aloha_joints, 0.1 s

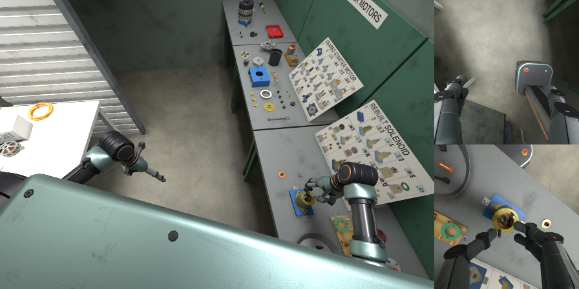R joints -4 19 100 23 -95 -54, 400 -319 929, 0 7 -100, 54 84 6, 28, tips 0 -25 145, 12 20 146, -12 20 146. L joints -27 44 123 38 -88 113, 293 359 979, 0 0 -100, 0 -100 0, 126, tips 0 75 145, 12 -74 147, -12 -74 147. Torso joints 915. Base. Camera 117 17 1660, 49 12 -86, 25 -97 0
[-0.466, 0.772, 2.150, 0.671, -1.543, 1.965, 1.00, 0.000, 0.075, 0.145, 0.012, -0.074, 0.147, -0.012, -0.074, 0.147, -0.063, 0.333, 1.741, 0.400, -1.660, -0.934, 0.22, 0.000, -0.025, 0.145, 0.012, 0.020, 0.146, -0.012, 0.020, 0.146, 0.915, 0.000, 0.000, 0.000]

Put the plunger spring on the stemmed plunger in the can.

[-0.462, 0.769, 2.146, 0.670, -1.546, 1.961, 1.00, 0.000, 0.075, 0.145, 0.012, -0.074, 0.147, -0.012, -0.074, 0.147, 0.039, 0.283, 1.648, 0.337, -1.673, -0.894, 0.20, 0.000, -0.022, 0.145, 0.012, 0.020, 0.146, -0.012, 0.020, 0.146, 0.915, 0.000, 0.000, 0.000]
